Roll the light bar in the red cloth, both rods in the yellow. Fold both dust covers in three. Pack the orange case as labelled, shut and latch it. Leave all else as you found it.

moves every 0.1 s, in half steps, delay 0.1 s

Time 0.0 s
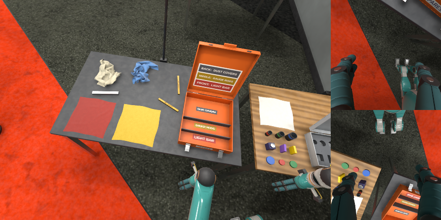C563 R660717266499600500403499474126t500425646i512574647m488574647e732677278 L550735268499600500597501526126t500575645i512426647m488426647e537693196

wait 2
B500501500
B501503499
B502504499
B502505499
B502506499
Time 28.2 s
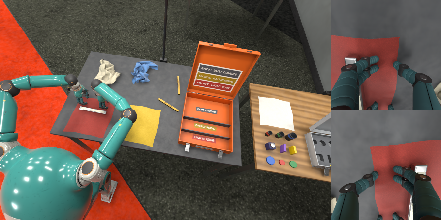C563 R406778405500600501482501402031t500475645i512524647m488524646e460719353 L367777412501600500519500598030t500524645i512477646m488477646e302697380

R501506497 Lt500495500i500504500m500504500
R500506496t500504500i500495500m500496500 L499506498t500495500i500504500m500504500
R500506496t500504500i500495500m500496500 L498506497t500495500i500504500m500504500
R501506497 L498506497t500495500i500504500m500504500
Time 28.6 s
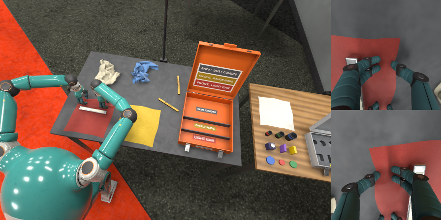C563 R405778405500600501482501402022t500480645i512519646m488519646e460719353 L367777411501600500519500598020t500518645i512481646m488481646e302697380

R501506497t500503500i500496500m500496500 L498504497t500496500i500504500m500504500
R501506497t500503500i500496500m500496500 L498506497t500496500i500504500m500504500
R500506496t500503501i500496501 Lt500496500i500504500m500504500
R500506496t500503501i500496501m500496501 L499506498t500496500m500504500
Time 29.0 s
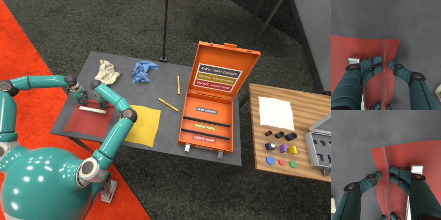C563 R405778404500600501482500402013t500484645i512514646m488514646e460719352 L367777410501600500519500598009t500512645i512486646m488486646e302696380

R501506497t500503501i500496501m500496501 L498506497t500496500i500504500m500504500
Rt500504500i500495500m500496500 Lt500496501m500504501
Rt500505500i500494500m500494500 Lt500496501i500503501m500504501
Rt500505500i500494500m500494500 L500506500t500496500i500503500m500505500
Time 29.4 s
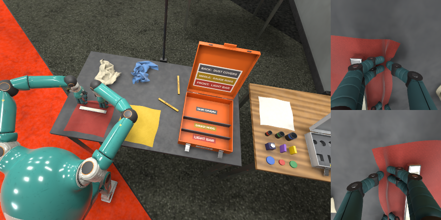C563 R405777403500600501482500402005t500488645i512509647m488511647e461719352 L366777410501600500519500598002t500508645i512489646m488490647e301696380

Rt500504500i500495500m500495500 Lt500495500i500504501m500506500
Rt500504500i500494500m500494500 L500506500t500494500i500505500m500506500
Rt500505500i500494500m500494500 Lt500499500i500505500m500502500
Rt500501499i500498499m500496499 Li500507499m500501499
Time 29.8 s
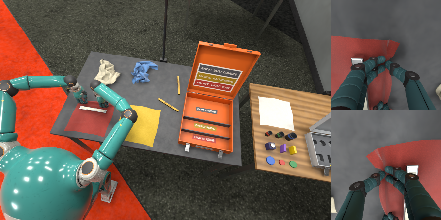C563 R405777403499600501482500402000t500491646i512505648m488505648e461719352 L366777410501600500519500598000t500506647i512492647m488492648e301696380

R503508501t500512494i500490495m500490495 Li500507499
Rt500522489i500482491m500483491 Lt500497498i500504499m500503498
Rt500528484i500477488m500479488 Lt500487494i500508496m500511496
Lt500478488i500514492m500518492
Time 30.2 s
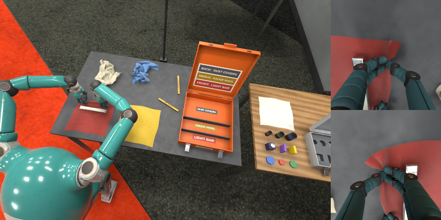C563 R405777403499600500482500402000t500493645i512503647m488503647e461719352 L367777410501600500519500598000t500507646i512495647m488493647e301696380

Lt500472483i500520489m500522489
hold
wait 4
R503506501499502498500
hold
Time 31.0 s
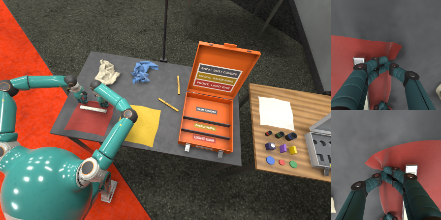C563 R405777403499600500482500402000t500494645i512503647m488503647e461719352 L367777410501600500519500598000t500504645i512496646m488496646e301696380

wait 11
R503500498 L497502499
R503494498 L497496499
R503488498499500498500 L497492499501498502500
R502486496 L498488497
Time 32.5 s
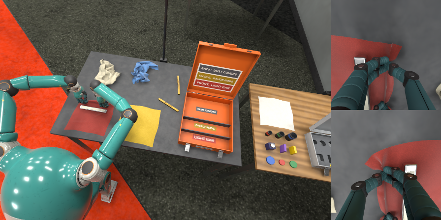C563 R405777403500600500482500402000t500495645i512502647m488503647e460719352 L367776410501600500519500598000t500503645i512498645m488496646e301696380

R501484495503502498500 L496486493504500502500
R502484492505502497500 L498484492507500500500
R501484490508502498500 L497484490509500499500
R501484490510500497500 L496484489509500499500
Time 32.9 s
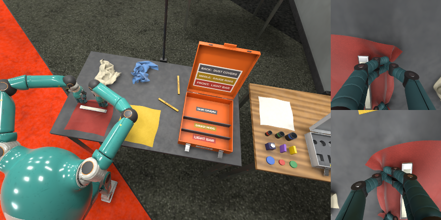C563 R405774402501600502481502402000t500495645i512502647m488503647e461717352 L367774408500600503519497598000t500503645i512499645m488496646e300693378

R502486487510500497500 L496486489509500499500
R501486486508500498500t500524485 L496488489509500499500
R501488486509500499500 L494488487511500498500
R502488487509502499500 L494488487509498499500
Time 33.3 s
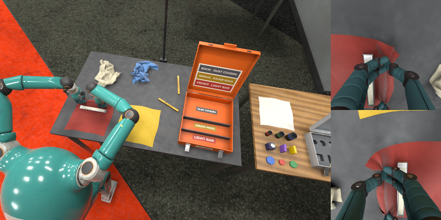C563 R404771400502600509482509402000t500495645i512502647m488503647e464715350 L366771406501600509519490598000t500503645i512499645m488496646e298690377

R502492492506502499500 L497492490
L498498497503500501500
hold
L498500501500500500500
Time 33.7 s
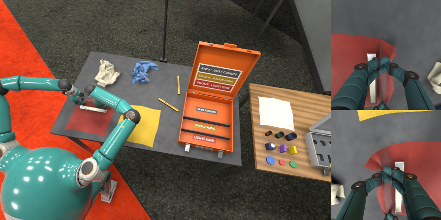C563 R404769398502599513481514403000t500495645i512502647m488503646e465714349 L366769404502599514518486597000t500503645i512499645m488496646e296687375

hold
hold
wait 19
R500496493502500499500 L497496495
R500492484 L496492489503500501500
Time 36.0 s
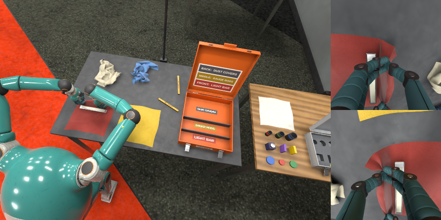C563 R404769398503599513481514403000t500495645i512502647m488503646e465714349 L366769404502599514518486597000t500503645i512499645m488496646e296688375

R499488482503500498500 L496488486
R499488482 L498488485503500501500
R499488482503500498500 L498488485503500501500
R499488482 L498490485504500500500
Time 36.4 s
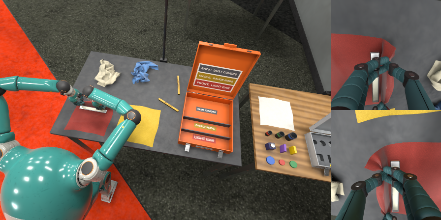C563 R403767394503599516482516403000t500495645i512502647m488503646e466713348 L365767401502599516518484597000t500503645i512499645m488496646e295686374

R496490481503502501500 L497490483
R496494481503502501500 L496492481502500499500
R498494480503500498500e506490494 L496494481502500499500
R498494480503500498500e503484493 L498496480503500501500
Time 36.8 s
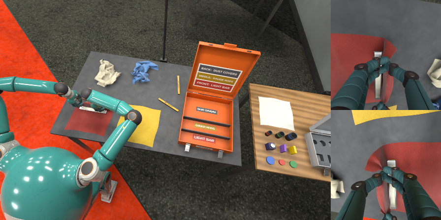C563 R402765390503598518481518404000t500495645i512502647m488503646e468712347 L365765397503598518518482597000t500503645i512499645m488497646e294684373

R498496480e508492493 L498494480504500500500
R498498480502500499500e507500496 L495496480
R497494483504500500500e506494494 L497494483502500499500e490500499
R499498482 L497500483503500501500e490512503
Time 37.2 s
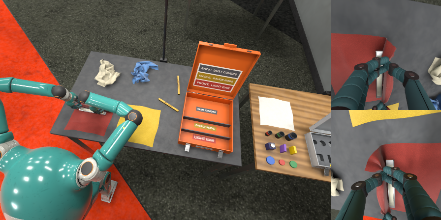C563 R402764386504598520481521404000t500495645i512502647m488503646e468710346 L364764393503598521518479596000t500503645i512499645m488497646e292681371

R499500482502500499500 L496502481504500500500
R497498483504500500500 L497498483
R497500483504500500500 L496500481503500501500
R499500482 L496500481503500501500e494504501
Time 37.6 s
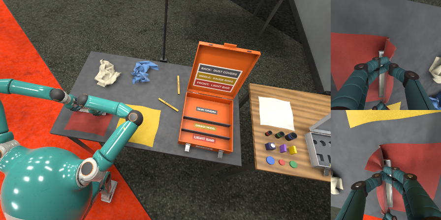C563 R401764382504597523482524405000t500495645i512502647m488503646e469709345 L364764390504597523518477596000t500503645i512499645m488497646e291682371

R499500482502500499500 L497500483504500500500e490508503
R497500483503500498500 L496500486e493510504
R498500489 L497500490
L500500496
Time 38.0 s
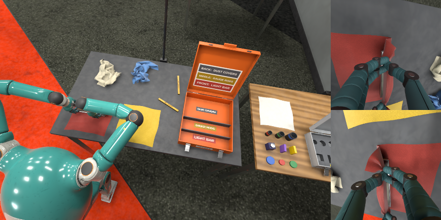C563 R400764379505597525482526405000t500495645i512502647m488503646e470708344 L363764386504597525518474595000t500503645i512499645m488497646e289683372

hold
hold
hold
hold
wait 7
